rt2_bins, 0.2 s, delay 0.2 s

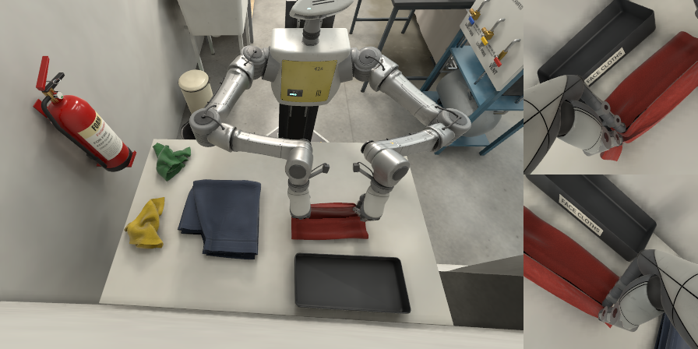R 662 -21 80, -27 0 -96, 96 9 -27, 0, tips 16 38 135, 18 56 136, 7 48 68, -11 46 60. L 654 187 74, -26 -1 -96, -96 12 26, 0, tips 17 -40 135, 29 -52 135, 7 -54 136, -11 -51 131. Base. Camera 991 -107 919, -48 -7 -87, -6 100 -4

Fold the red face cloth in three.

0 140 128 124 128 143 128 254 128 128 128 128 128 128 128 128 128 128 128 128 138 128 125 128 143 128 255 128 128 128 128 128 128 128 129 128 128 128 128 128 128 128
